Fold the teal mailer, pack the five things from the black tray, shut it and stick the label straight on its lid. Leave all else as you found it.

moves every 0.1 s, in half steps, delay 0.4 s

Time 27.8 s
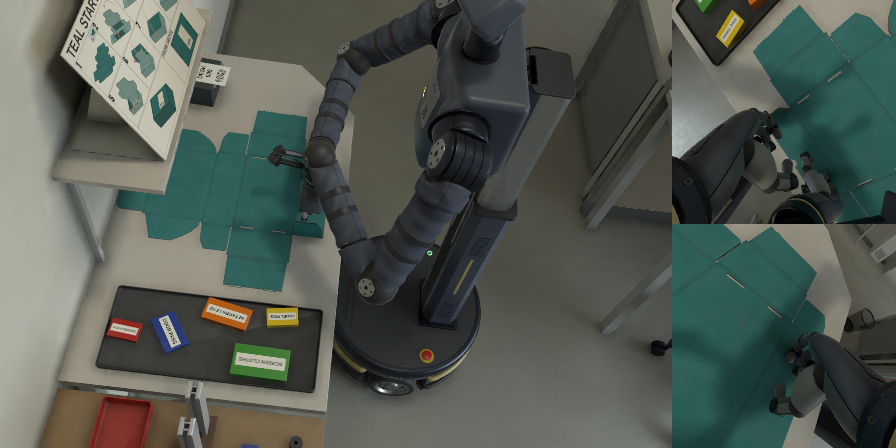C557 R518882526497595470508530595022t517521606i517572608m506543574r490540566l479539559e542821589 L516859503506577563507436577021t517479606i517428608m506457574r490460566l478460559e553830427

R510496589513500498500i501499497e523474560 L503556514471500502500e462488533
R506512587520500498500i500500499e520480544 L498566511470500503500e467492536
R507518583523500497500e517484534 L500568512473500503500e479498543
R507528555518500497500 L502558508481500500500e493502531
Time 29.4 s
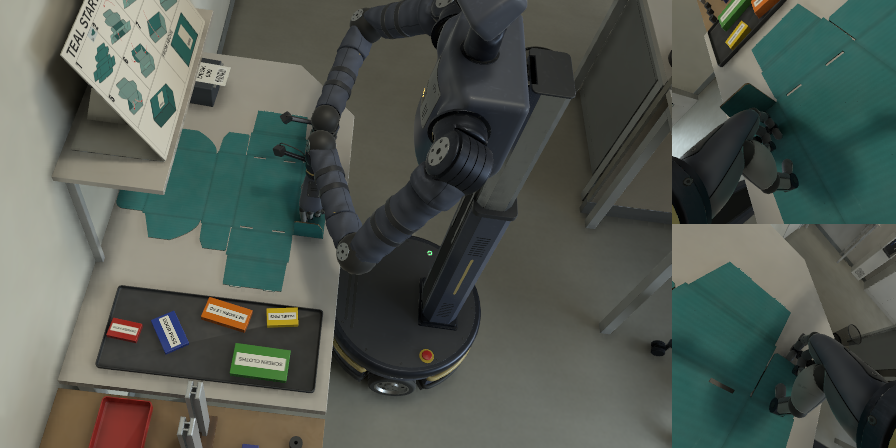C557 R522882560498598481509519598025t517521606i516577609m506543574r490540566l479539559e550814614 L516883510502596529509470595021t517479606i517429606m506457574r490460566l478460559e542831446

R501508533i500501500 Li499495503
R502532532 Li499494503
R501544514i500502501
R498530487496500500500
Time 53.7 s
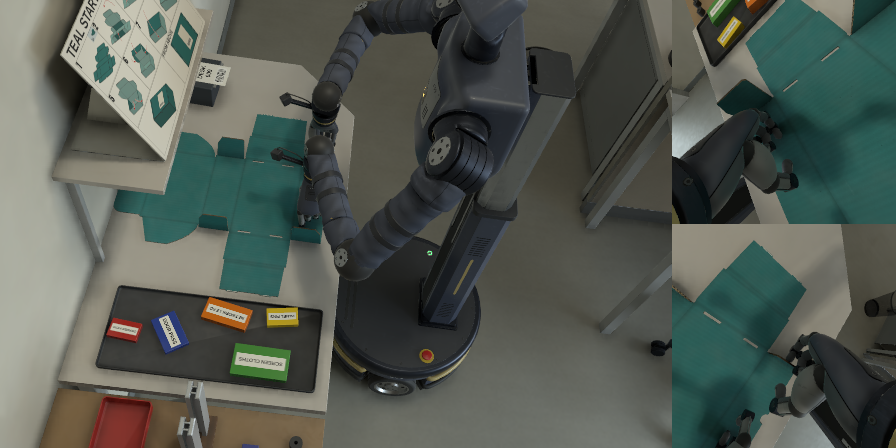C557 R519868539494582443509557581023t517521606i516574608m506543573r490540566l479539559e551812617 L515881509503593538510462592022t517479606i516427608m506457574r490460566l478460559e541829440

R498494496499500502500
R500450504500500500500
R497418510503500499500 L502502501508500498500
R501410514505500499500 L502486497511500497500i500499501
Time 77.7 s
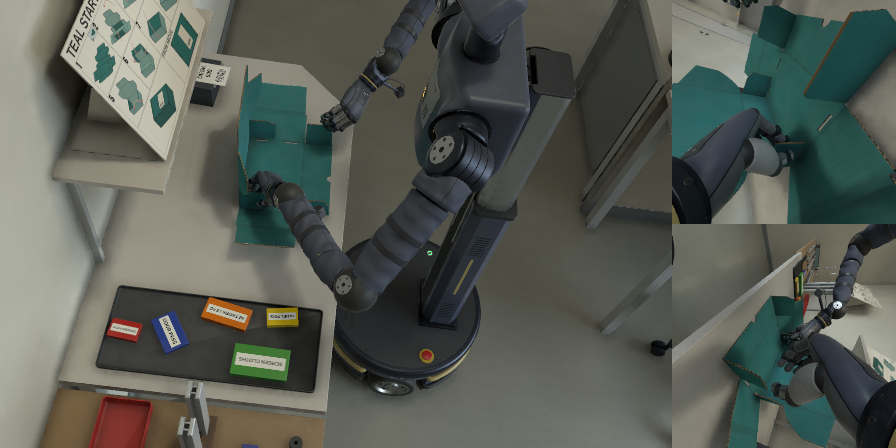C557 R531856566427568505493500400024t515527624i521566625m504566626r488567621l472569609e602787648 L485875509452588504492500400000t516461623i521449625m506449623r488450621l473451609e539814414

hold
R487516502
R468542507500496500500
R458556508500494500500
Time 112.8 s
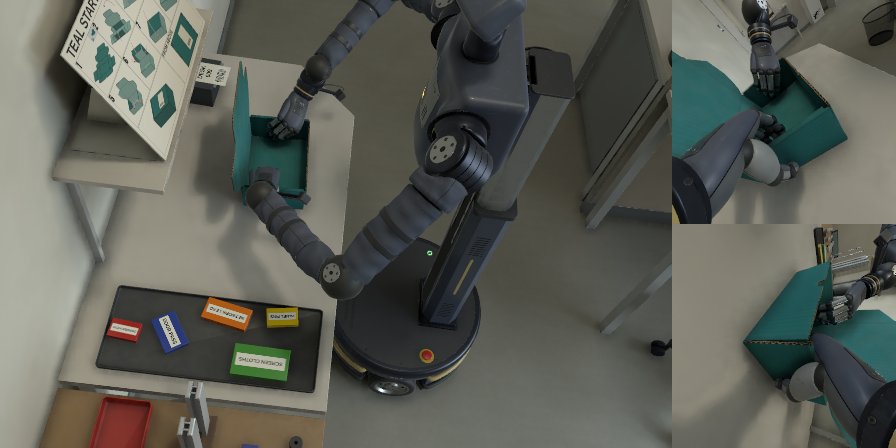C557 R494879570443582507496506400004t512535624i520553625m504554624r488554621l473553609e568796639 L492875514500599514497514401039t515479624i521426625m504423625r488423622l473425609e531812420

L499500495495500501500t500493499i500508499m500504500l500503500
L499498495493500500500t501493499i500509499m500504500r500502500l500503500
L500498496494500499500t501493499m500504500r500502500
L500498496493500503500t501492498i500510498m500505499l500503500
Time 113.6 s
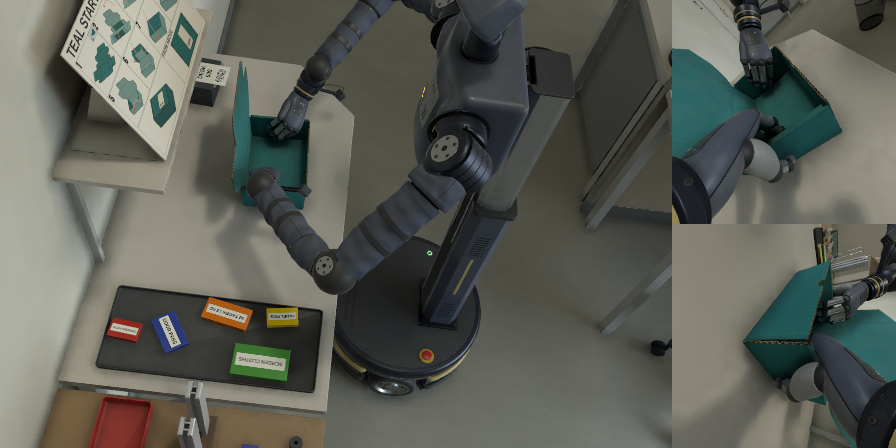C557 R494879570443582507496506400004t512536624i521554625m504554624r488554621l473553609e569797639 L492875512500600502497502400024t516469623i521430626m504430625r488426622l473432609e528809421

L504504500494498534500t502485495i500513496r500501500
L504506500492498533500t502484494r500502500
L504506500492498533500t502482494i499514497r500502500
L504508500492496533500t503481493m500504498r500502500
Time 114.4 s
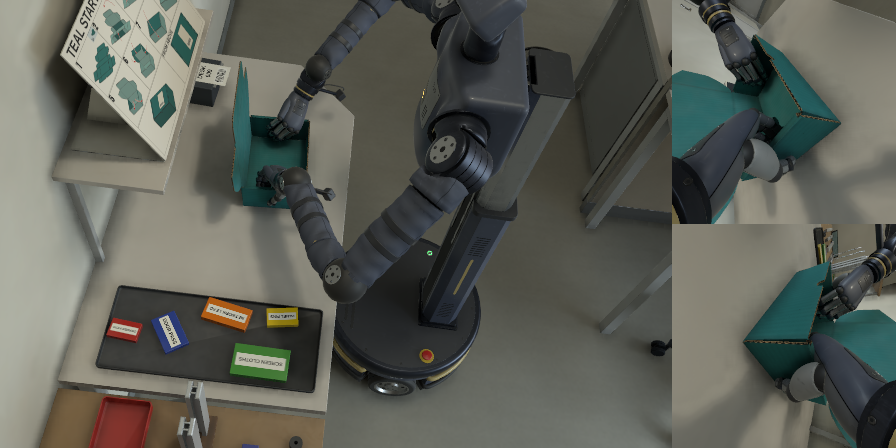C557 R494879570443582507496506400004t512536624i521554625m504554624r488554621l473553609e569797639 L492875512461592493501492400021t515469623i522433625m504433625r488430621l473435609e534813418

L498504492508508502500t504475490i499516496r500503499
L498504487511508502500t504475490i500518495m500504499r500503499
L498504487507504500500t504475489i500519494m500505499
Rr500497499l501498499 Lt504476489i499521493m500506498r500502500
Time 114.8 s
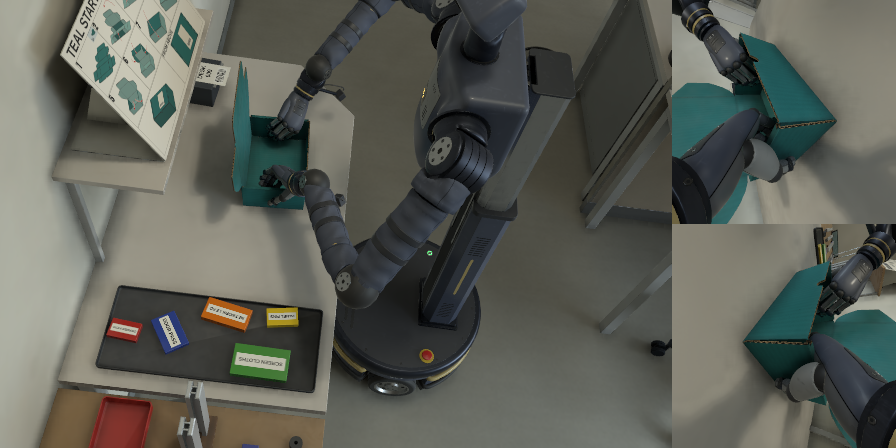C557 R494879570443582507496506400004t512536624i521554625m504554624r488554621l473553609e569797639 L493875512443582490504490401021t515469623i521433625m504435624r488433621l473435609e541819418

hold
Lt504475489i499522493m500507498r500502500
Lt504473488i499523492m500509497r500503500l500503500
L499502497
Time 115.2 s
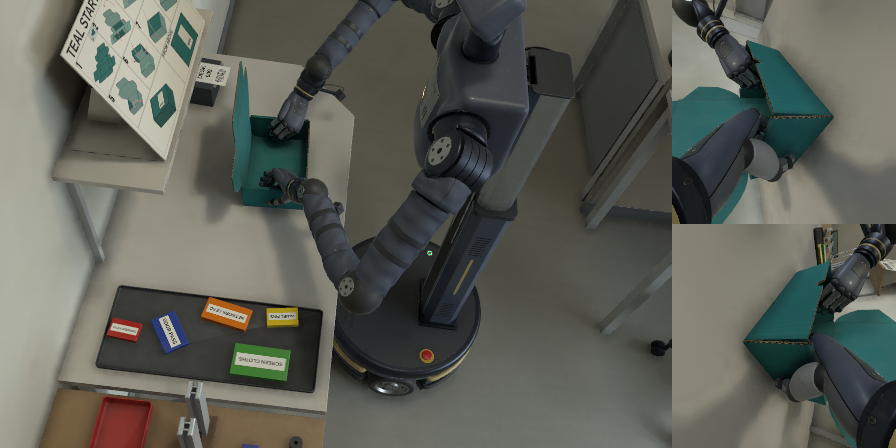C557 R494879570443582507496506400004t512536624i521554625m504554624r488554621l473553609e569797639 L493875511443582499498498400019t515466623i522431626m504433625r488436620l473435609e542817414

Lt505472487i499521493m501508498r500503499l500503500
Lt504475487i500517494m501507498r500503499l499503500
hold
Lt504473486i499519492m500508497l500502500
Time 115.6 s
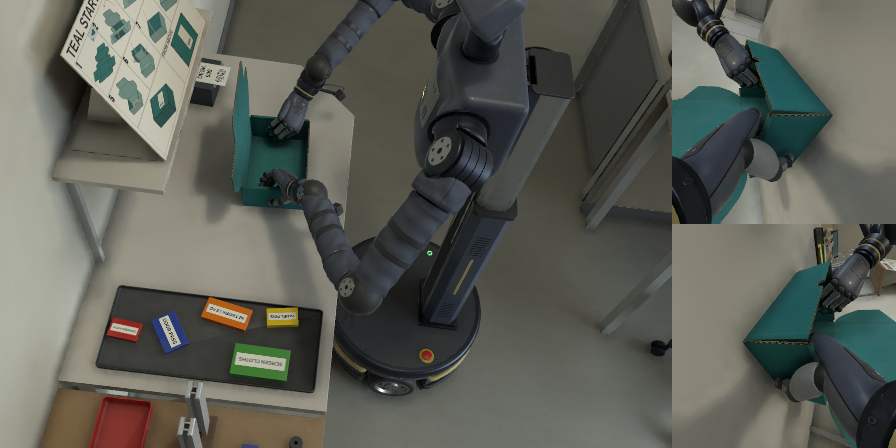C557 R494879570443582507496506400004t512536624i521554625m504554624r488554621l474553609e569797639 L492875511443582499499497400012t515463622i521436625m504437624r488438621l473436609e542816414

L501502505496498500500
L503502511487490502500t505471485i498519492m500508497r500502500l500502500
L505502512486488501500
L504500509496494500500
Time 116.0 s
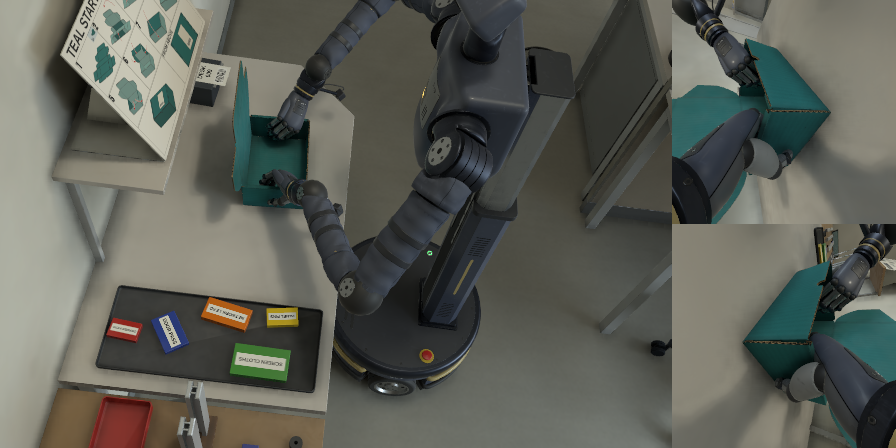C557 R494879570443582507496506400004t512536624i521553625m504554624r488554621l474553609e569796639 L492875510443582498499497400004t516459621i521441624m505440623r488440620l472440609e542816414

L501498503504502500500
L500498496512508500500i502517494r500502500
L501500491512508500500
L500502493509506501500
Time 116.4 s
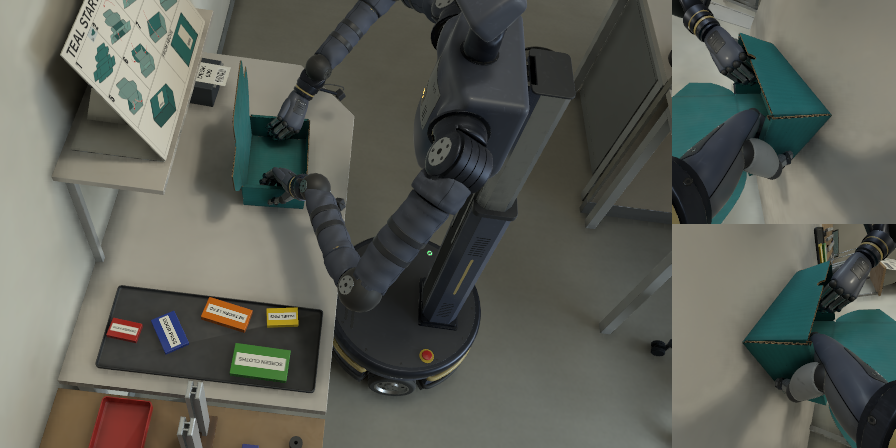C557 R494879571443582507496506400004t512535624i521553625m504554624r488554621l474553609e569796639 L493876511443581490504490401004t514461622i518442624m504442623r488441620l472442609e542819417

Li501519492r500503499l500502499
L499502497503500499500
hold
hold
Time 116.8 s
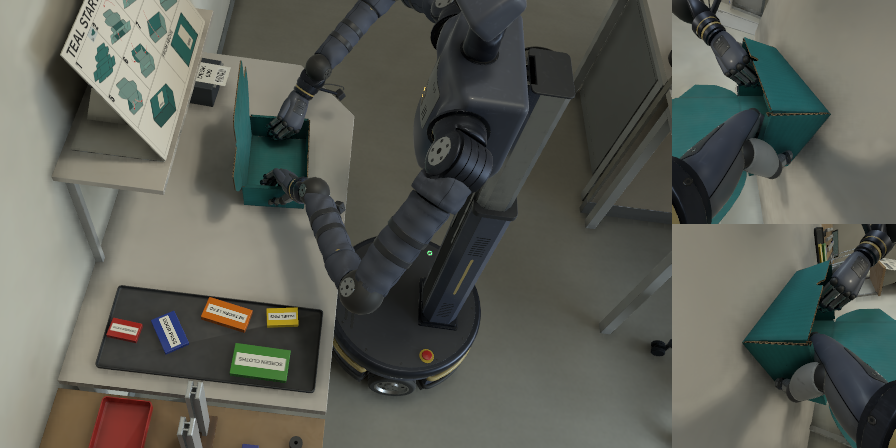C557 R494879570443582507496506400004t512535624i521553625m504554624r488554621l474553609e569796639 L493875511443582497500496400004t515460622i519442625m504441624r488441621l472442609e543817414

Ri498479489r500496499l500499500
L501506498t503472486i495517493r501503499l500501500
L501512498505504499500t502479490i495514494m500505497
L501520498513510498500t502484494i497511496m500504499r500502499
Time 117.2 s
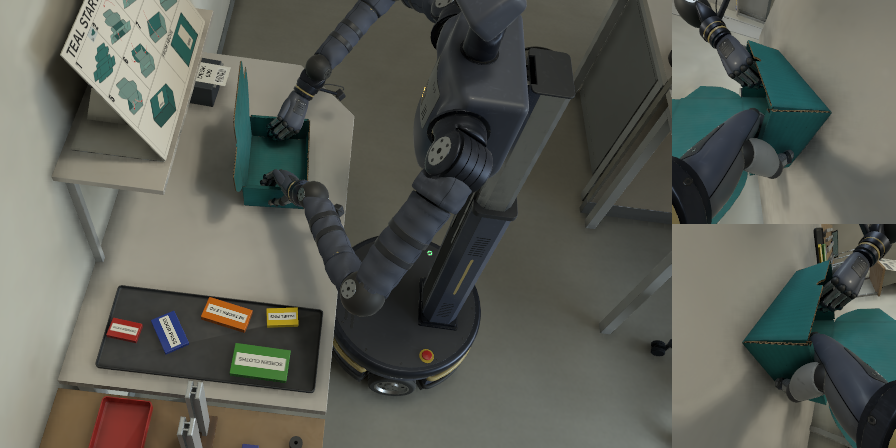C557 R494879570443582507496506400004t512535624i521553625m504554624r488554621l474553609e569796639 L493875510442582500499499400004t517460622i525442625m504441624r487441621l473442609e543816413

L499528497514510499500t503488496i500508497m500503499r500501500
L497534498510506499500t504490497i500507498m500502500l501501500
L498532499501502498500t504490497i500505499m500501500r500499500
L498532496494498499500t503488496i500505498m500499500r500501500
L497534498490494501500t503489496i500504498m500499500
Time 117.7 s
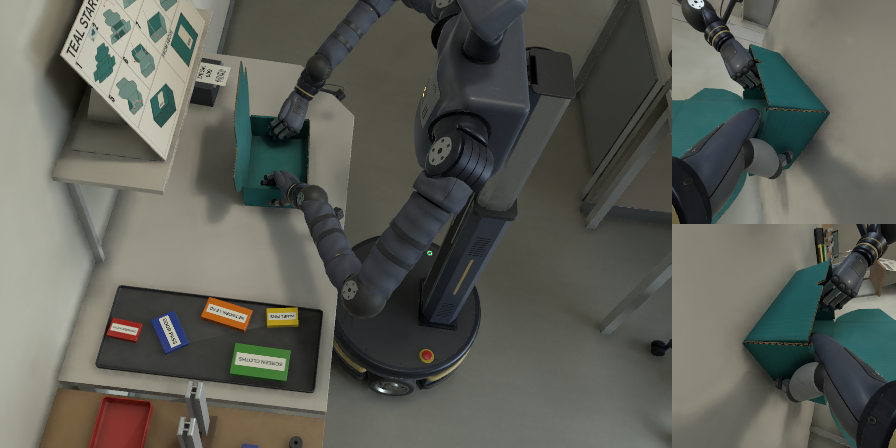C557 R494879570443582507496506400004t512535624i521553625m504554624r487554622l473553609e568796639 L493876511442582506495504400004t514461622i520442625m504442623r488441621l472441609e543815411

L498532499487494502500r500500501
L498530499487494502500t503490497r500501500
L497528498489494503500t503491497i500503499
L498526496492496505500
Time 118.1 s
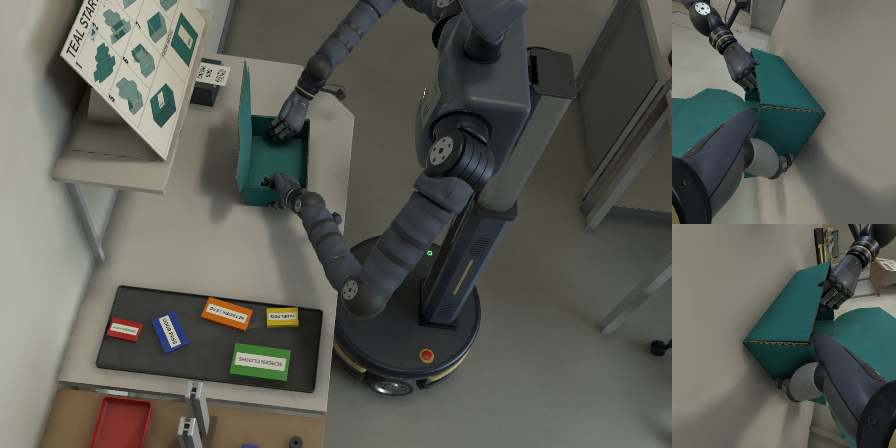C557 R495879570443582507496506400004t512535624i521553625m504554624r487554622l473553609e568796639 L493878511444582510494507400006t514464623i521444625m504442624r488441621l473442609e543815412

Rm501494497r501495498
hold
hold
R499496497494494499500t502534484i499481491m501495498r501496498 L499512495501502505500t504489497i500504499
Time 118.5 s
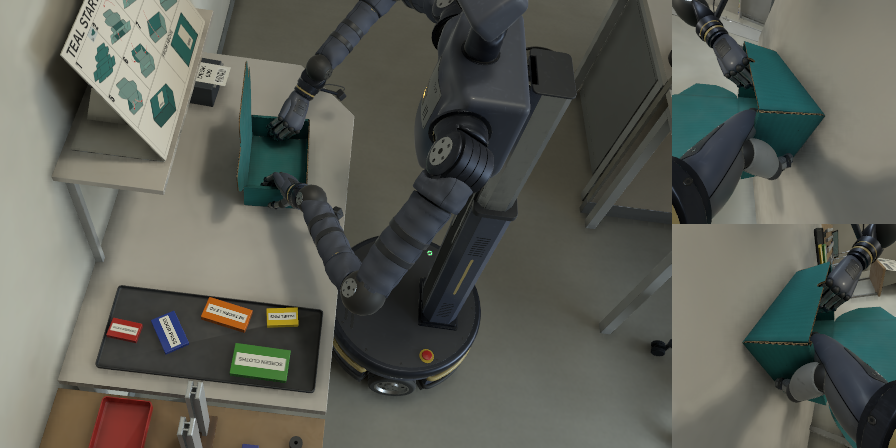C557 R495879570443582507496506400004t512535624i521553625m504554624r487554622l473553609e569796639 L493879511444583501498500400006t513464623i521444624m504442623r488443621l473442609e543817414

R501490503488492500500t500529487i499484492m500497498e485466510 L500500493504504505500t504487496r500501500
R499488506490494501500t500526489i499486493m500498499r500498499e499478509 L501492494507504504500i499506498m500501500
R499486509489494503500t499522491i500487494m500499499e509490508 L503484495507504504500t502487496i499507498
R501488505489496503500t499519493i501487494e509496505 L502486497i499509497m500502500r500503499
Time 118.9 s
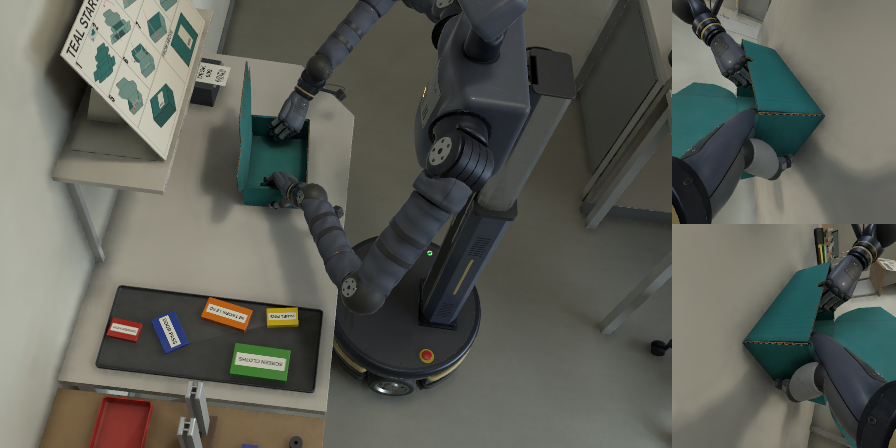C557 R495879570443582506496505400004t512535624i521553625m504554624r487553621l473553609e569796639 L493879511444583500499499400006t513464623i521444624m504442623r488443621l473442609e543818415

R500492504t499518494i501487495e508500502 L499492497
Rt500518494i500489496m500499500r501498499 Lt502487496m500503500
Rt500518494i499490496 L497502493i500510497m500503499
Rt500517494
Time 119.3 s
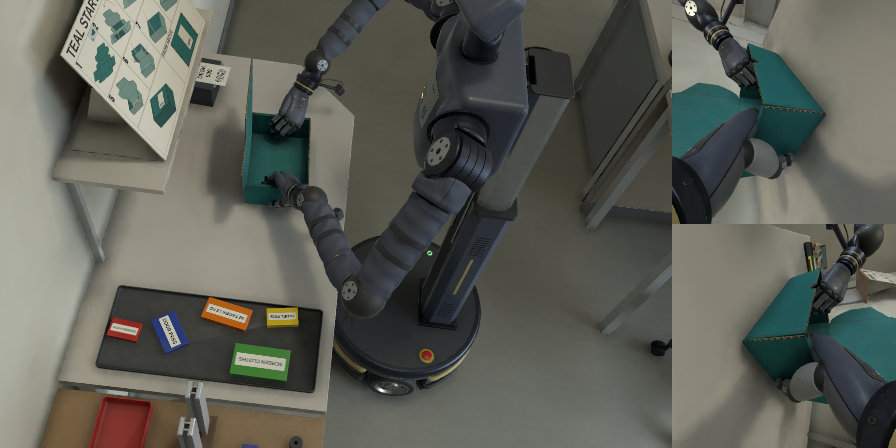C557 R495876571443582497501497400005t511535624i519554625m504555624r487555622l473554609e567792641 L494876511443582505496504400006t514463623i521443625m504441624r488442622l473442609e544816412

R500500496r500498499 L498502487502502501500t502486495
R499500483500502500500 L493502477
R498498476500504500500t500516495i499490496 L490502471500504500500
R498498471e476492493 L489502468
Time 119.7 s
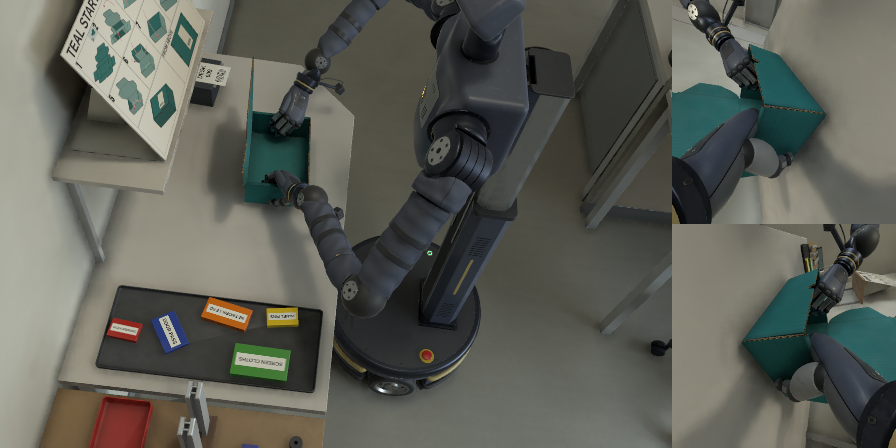C557 R495876571443582496501496400005t511535624i521554625m505555624r488555621l474554609e568791641 L494876511443582505496504400005t514463623i521443625m504442624r487443622l473442609e544816412

R501498468498502499500 L488500465500504500500
R502500457498506499500 L488500453500506500500i499511496m500504499
R501498447500508500500 L483500443502506501500
R499498443500508500500 L481500438502506501500
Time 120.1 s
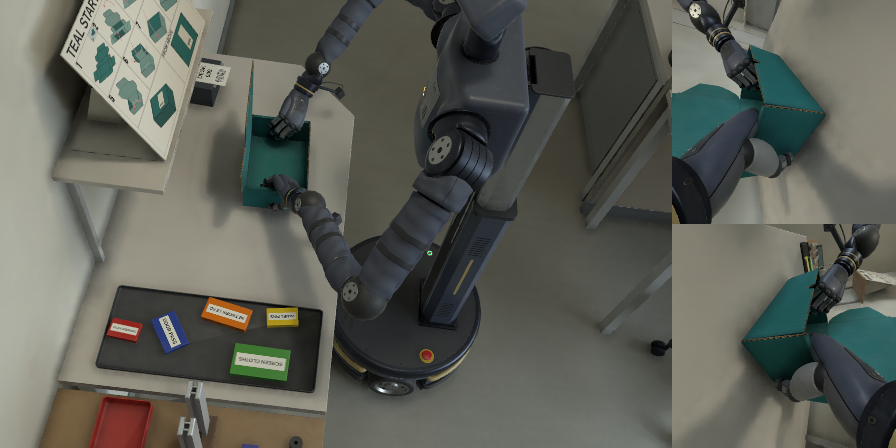C557 R494876567442582497500496400005t511535624i522554625m505555624r487555621l474554609e563789640 L493876507443582507494504400005t514463623i522443625m504442624r487443621l473442609e543813409

R496498449499508502500 L483500443500506500500
R497500473 L488502465
hold
R500500504500500500500 L499500497
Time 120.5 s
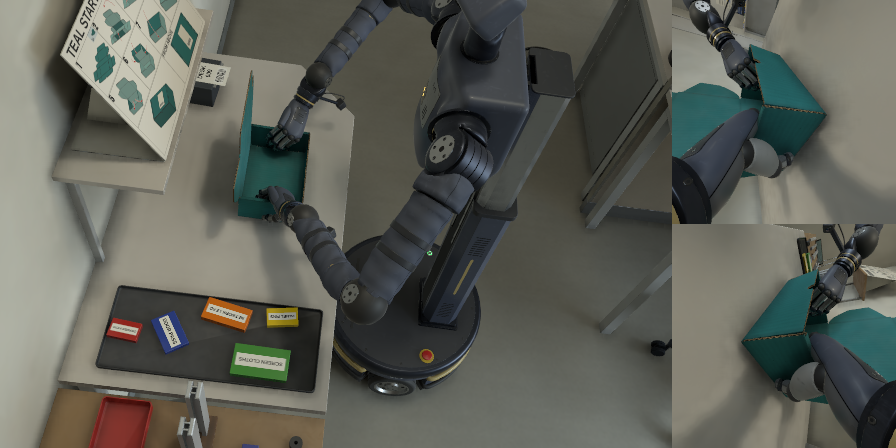C557 R494876557443582499496496400005t511535625i522554625m505555624r487555621l474554609e567800636 L490876497443582509490504401005t514463623i522444625m504443625r487443621l473442609e542806403

hold
Lt501486495
hold
Le511510497
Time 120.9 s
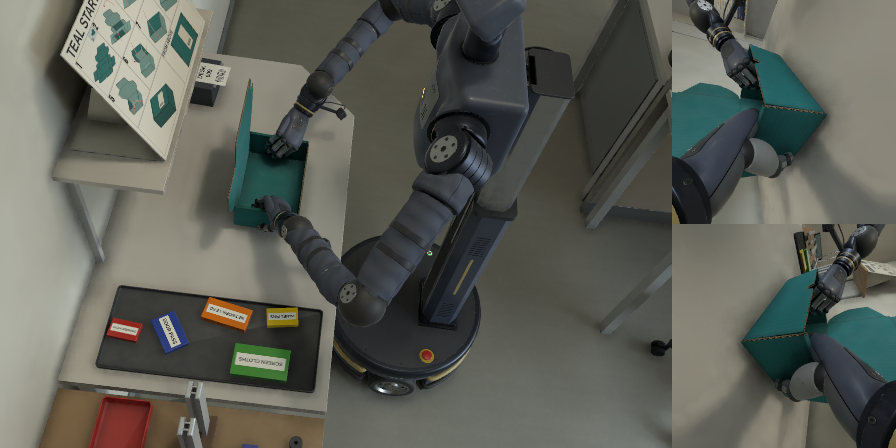C557 R494876551443582501493496400005t511535624i522554625m505555624r487555621l474555609e569808632 L488876492444582511488504401005t514463623i522444625m504443625r487443621l473442609e540799400

Rt501516495 Le523522497
Le529528498
Le532530501
Le536532503
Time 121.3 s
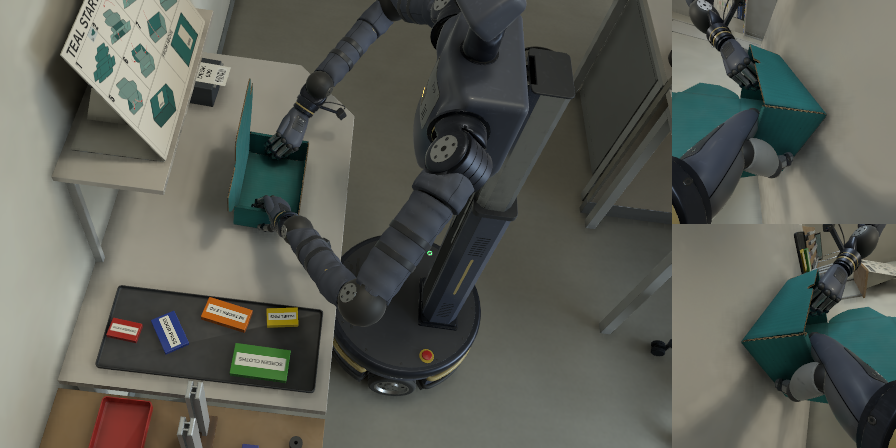C557 R494876551443582501493496400005t511535624i522554625m505555624r487555621l474555609e569808632 L488876492444582511488504401005t513463623i522444625m504443625r487443621l473442609e540799400

Le536534505
Le540536507
Le542540511
Lt500486495i499512495m501504498e543542514
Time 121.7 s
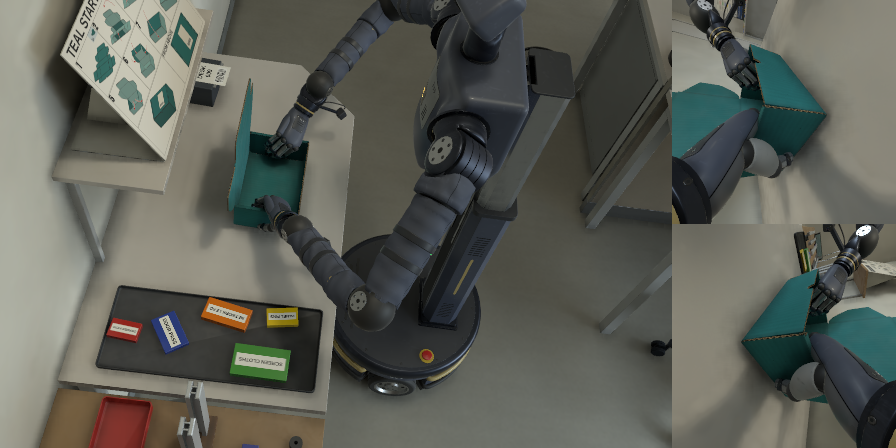C557 R494876551443582501493496400005t512535625i522554625m505555624r487555621l474555609e569808632 L488876492444582511488504401005t513463623i522444625m504443625r487443621l473442609e545805400

Le544544519
Le542538520
hold
hold
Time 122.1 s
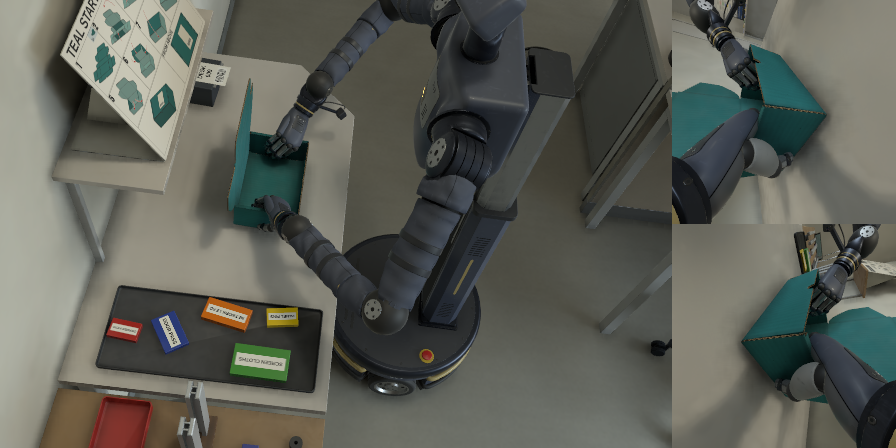C557 R494876551443582501493496400005t512535625i522554625m505555624r487555621l474555609e569808632 L488876492444582511488504401005t513463623i522444625m504443625r487443621l473442609e553812402

hold
hold
Re511508497
Re523522493
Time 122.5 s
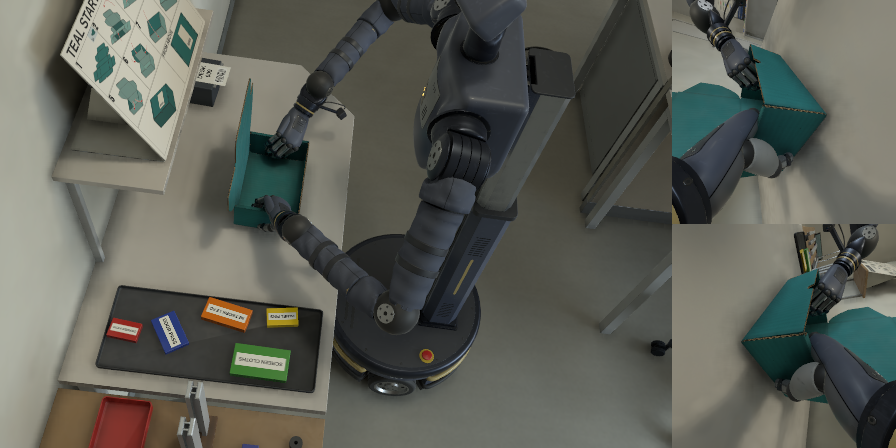C557 R494876551443582501493496400005t512535625i522554625m505555624r487555621l474555609e569808632 L488876492444582511488504401005t513463623i522444625m505443624r487443621l473442609e561820405

Re529528490
Re531530486
Rt502516494i498489495e534532483
Re534534478
Re532532477
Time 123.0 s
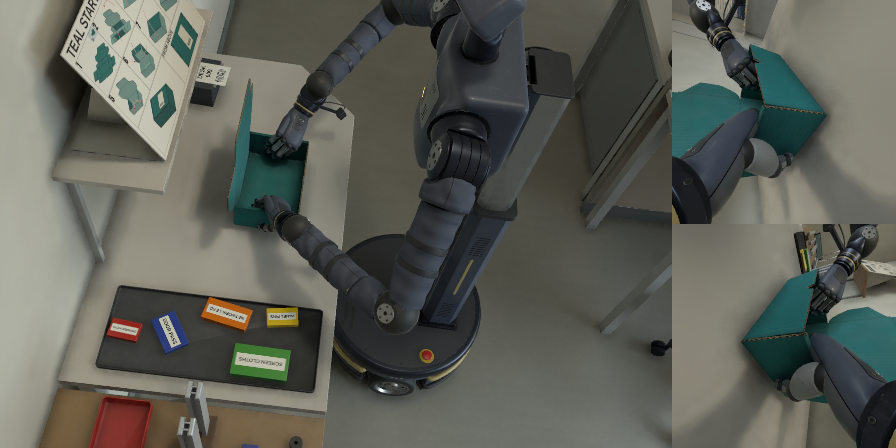C557 R494876551443582501493496400005t512535625i522554625m505555624r487555621l474555609e571810631 L488876492444582511488504401005t513463623i522444625m505443624r487443621l473442609e561820405

hold
hold
hold
L500502496
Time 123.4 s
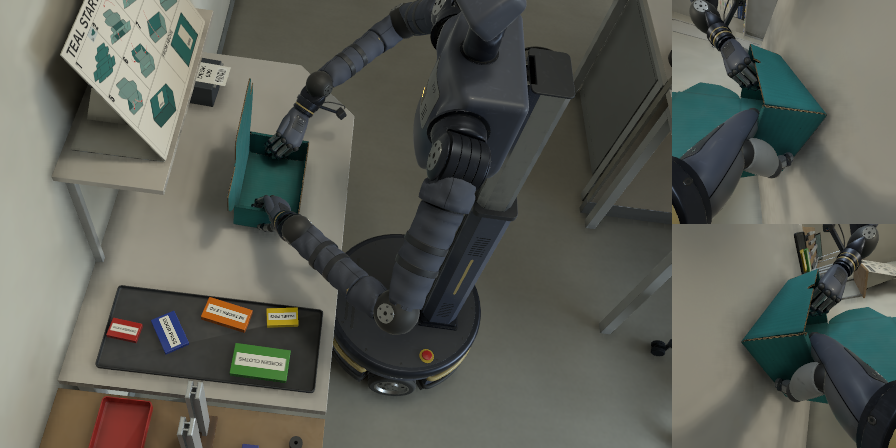C557 R494876551443582501493496400005t512535624i520554625m505555624r487555621l474555609e578818627 L488876492444582511488504401005t513463623i522444625m505443624r487443621l473442609e561820405

B505500499
L500500496 B519500500
B533500500
B539500500
B534500500
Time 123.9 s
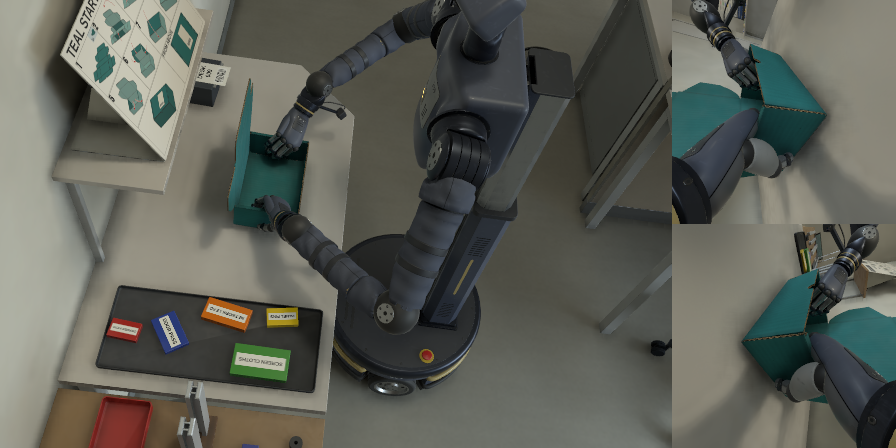C557 R494876551443582501493496400005t512535624i520554625m505555624r487555621l474555609e580820625 L488876492444582511488505401005t513463623i522444625m505443624r487443621l473442609e561820405

B520500501
hold
Li498513495l501500500
hold
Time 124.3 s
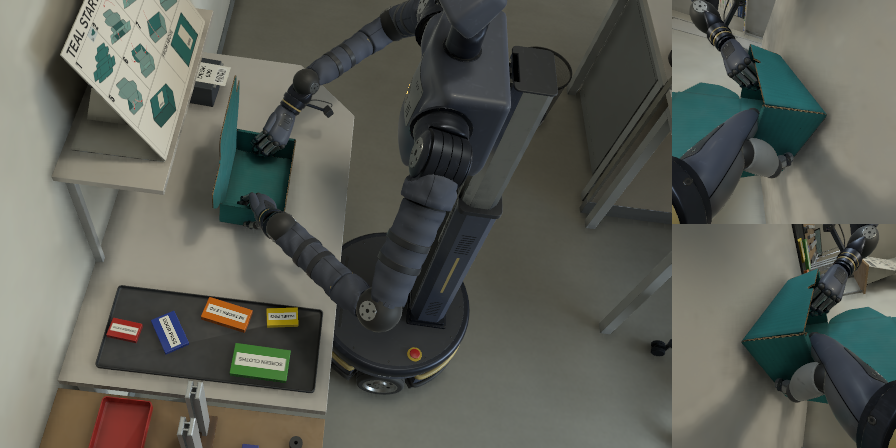C557 R482876553443582501493496400005t512535624i520554625m505555624r487555621l474555609e568820626 L476876493444582511488504401005t513463623i522444625m505443624r487443621l473442609e549820406

hold
Li499512495r501502500l499500500
hold
Rt502515495r500499500l499498499
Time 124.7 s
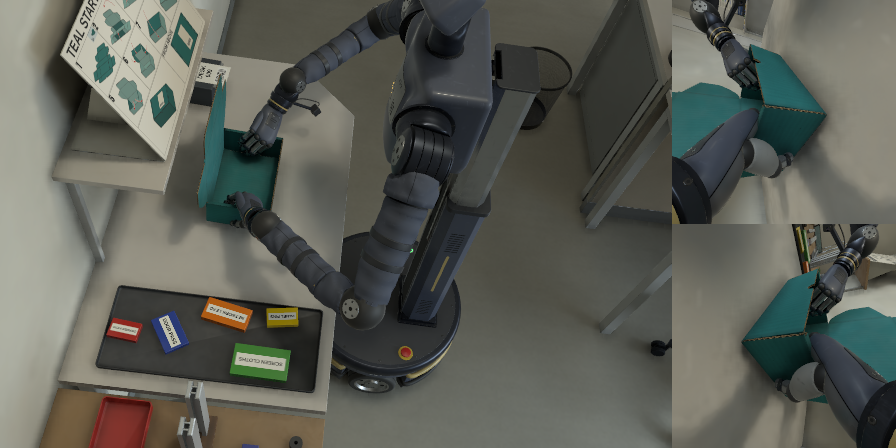C557 R477876553443582501493496400005t512535624i520554625m505555624r487555621l474555609e563820627 L471876494444582511488505401005t513463623i521444625m505443624r487443621l473442609e544820407

hold
hold
R497502501t502515496i500490496r501498499 L497502501t501487496l500501500
R498500499t501507498i500495498r500499500l500499500 L498500499t500494498i500506498m500502499r500501500
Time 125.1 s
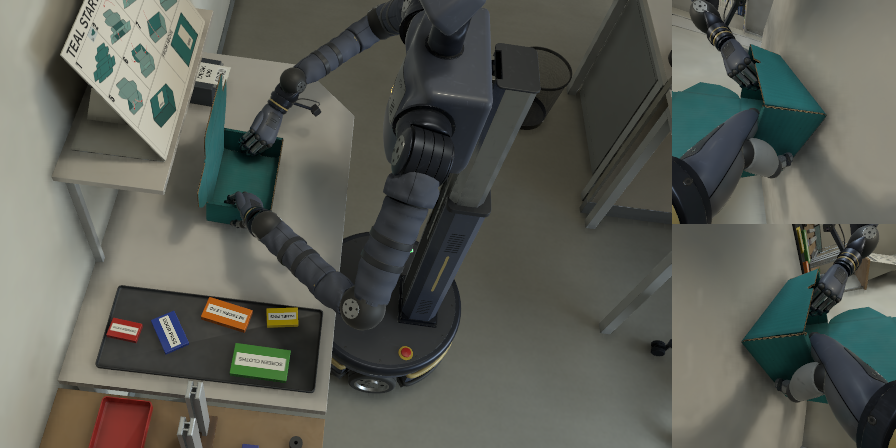C557 R477876553443582501493496400005t512535624i520554625m505555624r487555621l474555609e563820627 L471876494444582511488504401005t513463623i520444625m505443624r488443622l473442609e544820407

R502496501t500500499i500501500m500501500r500501500l500501500 L501496498t500499500i500499500m500499500r500499500l500499500
R502494501t500499500i500502500m500502500r500502500l500502500 L503494499t500501500i500498500m500498500r500498500l500498500
R500488500t500498500i500503500m500503500r500503500l500502500 L500488500t500502500i500497500m500497500r500497500l500497500
R500456500t500497500i500503500m500504500r500504500l500502500 L500456500t500504500i500497500m500496500r500496500l500495500
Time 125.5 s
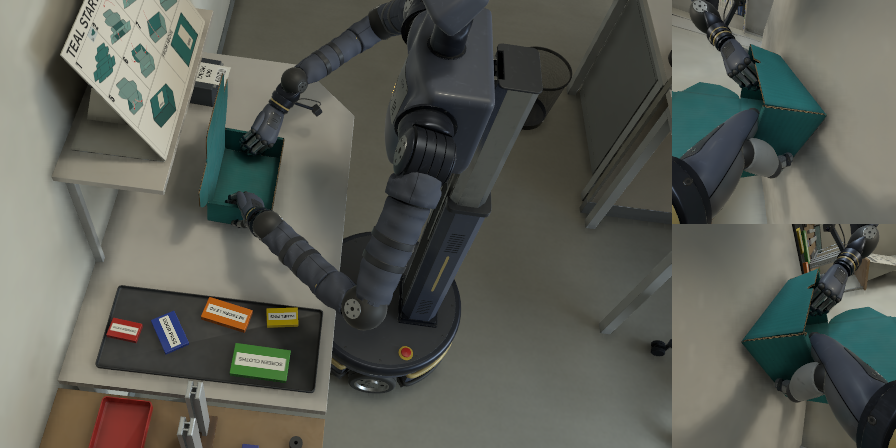C557 R477876553443582501493496400005t512535624i520554625m505555624r487555622l473554609e563820627 L471876494444582511488504401005t512463624i520444625m505443624r488443622l473442609e544820407

R499424502t501492500i500510500m500509501r500509500l499512500 L500420500501500498500t501509500i500490500m500491501r500491500l500492500
R502412504499506497500t502492500i500512500m500510501r500509500 L503410495502494492500t502517501i500483500m500485501r500483499l499484500
R506418510498514492500t503494500r500509500l500510500 L504420489502488485500t502522501i501478500m500482501r500478499l499482501
R508440518495522488500i501504500m500504500l500506500 L505444484502482478500m500484500l500485500
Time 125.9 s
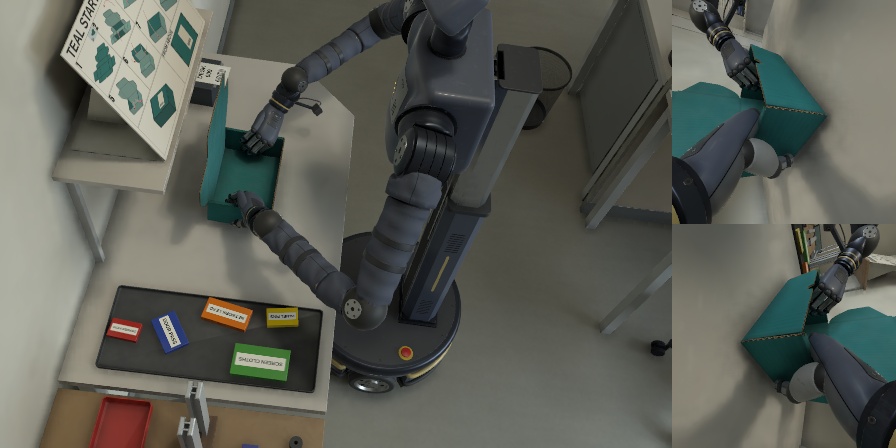C557 R477875553443582501493496400010t511532624i520557625m505557624r487557622l474556609e563820627 L471874494444582510488504401009t512465624i520441625m504441624r488441622l473440609e544819407

R506462525495528485500i501501500 L506466482502478473500l501492499
R509480524493530484500t501500500 L507480481501476470500l501494499
R511486525493532484500 L508488479501476470500i500499500
R511488525494532483500 L508490479503476472500
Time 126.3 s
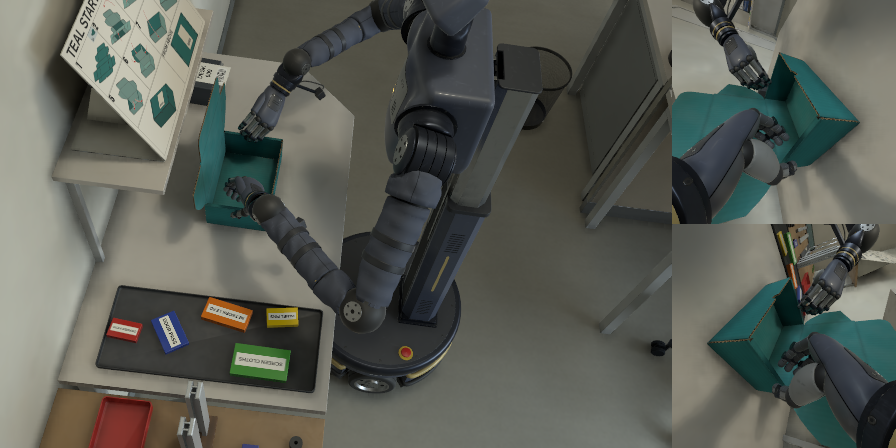C557 R478857554445583503488495401028t513525624i520568625m505567625r487567622l473568609e563816631 L472857492448585509492506400041t514481625i520425626m504426626r488424622l472424610e542815403

R508490526496530484500 L508492479503476472500
R508490526495530485500 L505492480500476472500
R510490527493532484500 L505492480501476470500
R510490527494532483500 L506492478503476472500
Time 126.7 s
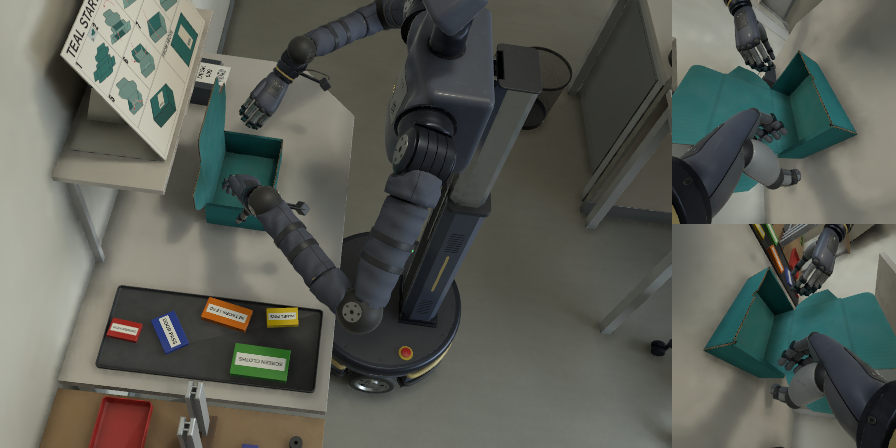C557 R480852560456589510466493406030t515524624i521569625m504569625r487569622l473571609e566816632 L474852488466594502511507401059t514490625i521416625m504416625r488415621l473414609e541813402

R510490527496530484500 L506494478502478473500
R508492526495530485500e506508494 L504498486500486484500
R508492526493532484500
R510490527494532483500 L502500501
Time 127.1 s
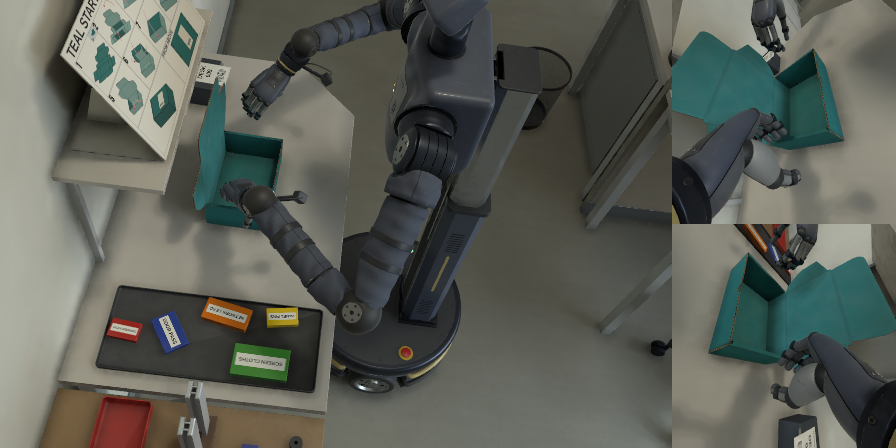C557 R483850566471595514444495418030t515524624i521569625m504569625r487569622l473571609e568817632 L476850483487599500531504405059t514490625i521416626m504416625r488415621l473413609e540812401

R510490529496530484500
R509490528496530484500
R509490528494530483500
R509492528493530484500
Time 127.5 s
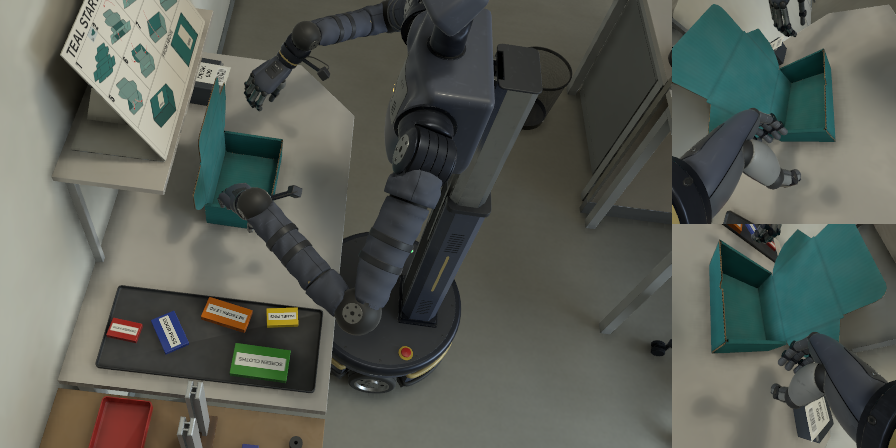C557 R485848572486598514425499434030t515524624i521569625m504569625r487570622l473571609e569818631 L478850480500600500541500409059t514490625i521416626m504416625r488415621l473413609e539811400

R508492530495532485500
R509492528496532484500
R508492526496528484500
R504494516496518491500
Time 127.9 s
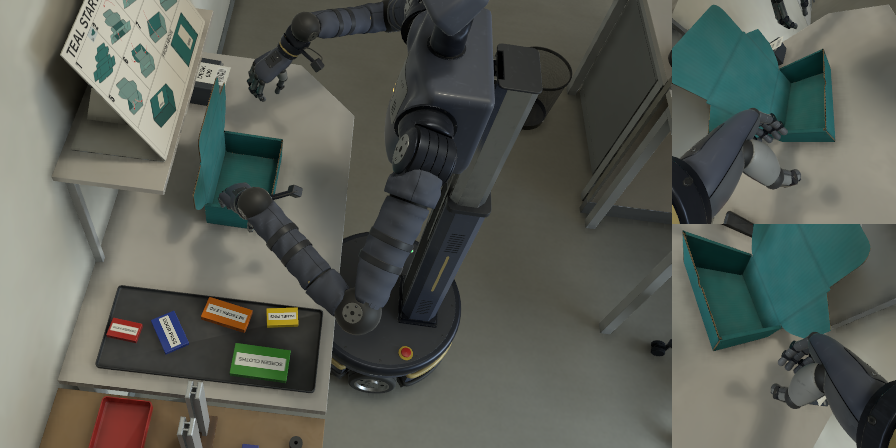C557 R488846578502599511412507452030t515524624i521569625m504569625r487570622l473571609e569817631 L478850480500600500541500409059t514490625i521416626m504416625r488415621l473413609e539811400

hold
hold
hold
L508502451501510498500t501509500i500491500m500491500r500491500l500493498e525476470
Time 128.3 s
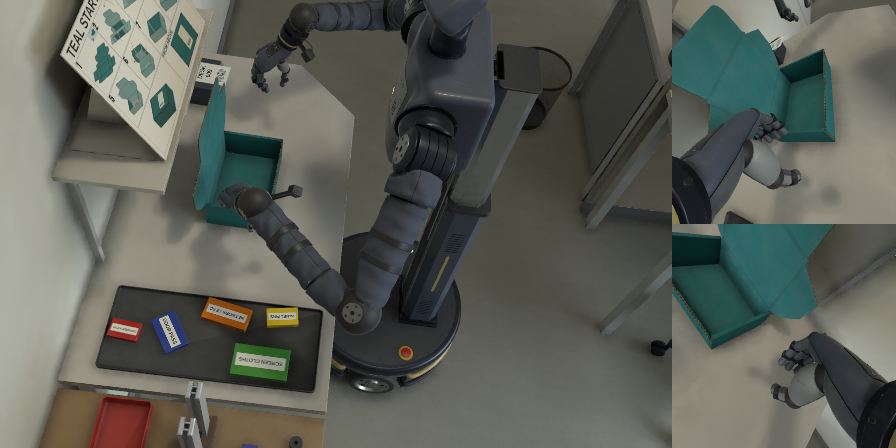C557 R490844584516599505405516474030t515524624i521569625m504569625r487570622l473571609e569817631 L478850480500600500541500409059t514490625i521416626m504416625r488415621l473413609e539811400

L519504402501518498500t501514500i500486500m500486500r500487500l499489496
L522502381500520500500
L522502381500522500500r500494500
L520504384500522500500
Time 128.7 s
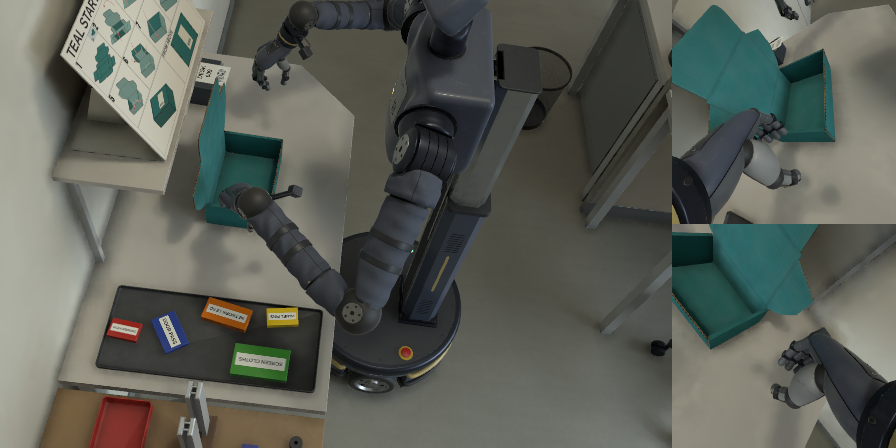C557 R491844585517598504404517476030t515524624i521569625m504569625r487570622l473571609e569817631 L478850480500600500541500409059t514490625i521416626m504416625r488415621l473413609e539811400

L519504386500522500500
L521504387498522499500
L522504385498522499500
L522504385498524499500
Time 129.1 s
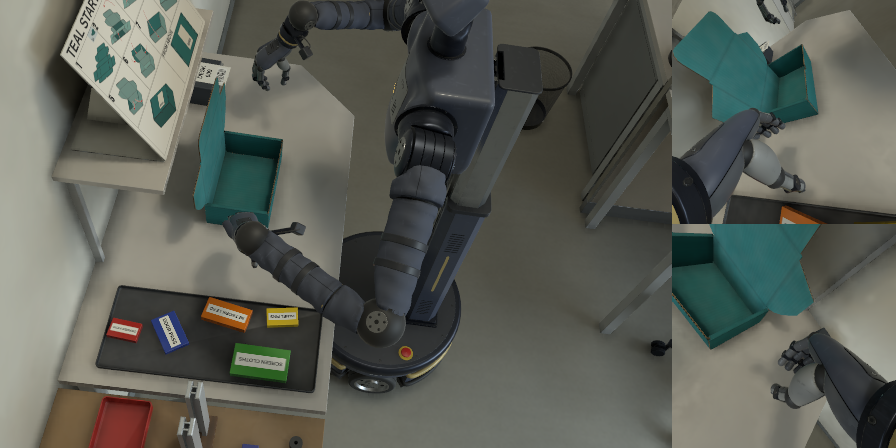C557 R491843584517599504404517476030t515524624i521569625m504569625r487570622l473571609e569817631 L482850457500600500527500404087t515504625i521402626m504403625r488403621l472402605e549796387

L522504385500524500500
L521506387500522500500
L520514396498520499500
L515538420498516499500
